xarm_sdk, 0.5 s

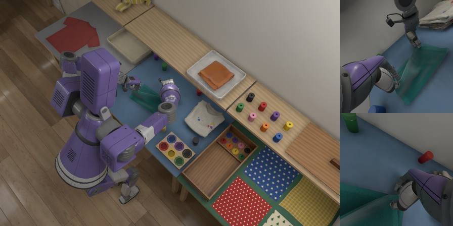R 568 28 749, -40 9 -91, 89 -19 -41, 30, tips 15 24 124, 21 69 125, 4 69 125, -13 70 121. L 433 209 829, -5 2 -100, -98 17 5, 0, tips 15 -44 122, 22 -56 125, 4 -53 123, -12 -51 122. Base. Camera -102 -640 2353, 33 33 -88, 72 -70 1
right.set_servo_cartesian([568.2, 27.7, 749.2, -155.9, -0.1, 77.9])
right.set_gripper_position(266)
right.move_thumb(15.0, 24.4, 124.5)
right.move_index(21.0, 69.4, 125.2)
right.move_middle(4.0, 69.5, 125.3)
right.move_ring(-12.7, 69.7, 121.4)
left.set_servo_cartesian([432.6, 209.4, 829.0, 176.9, 0.4, -99.6])
left.set_gripper_position(0)
left.move_thumb(14.6, -43.6, 122.0)
left.move_index(21.8, -56.5, 125.3)
left.move_middle(3.7, -53.0, 123.3)
left.move_ring(-12.5, -51.2, 121.9)
base.move(0.0, 0.0, 0.0)

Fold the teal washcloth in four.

right.set_servo_cartesian([561.8, 28.6, 748.6, -156.0, -0.1, 77.9])
right.set_gripper_position(186)
right.move_thumb(16.0, 33.5, 122.5)
right.move_index(21.0, 65.1, 124.2)
right.move_middle(4.0, 67.2, 124.3)
right.move_ring(-12.7, 64.7, 121.4)
left.set_servo_cartesian([432.5, 209.5, 829.0, 176.8, 0.4, -99.6])
left.move_thumb(16.4, -52.5, 118.6)
left.move_index(20.8, -47.8, 122.2)
left.move_middle(3.7, -52.7, 123.2)
left.move_ring(-12.5, -51.1, 121.9)
base.move(-0.1, 0.3, 0.0)
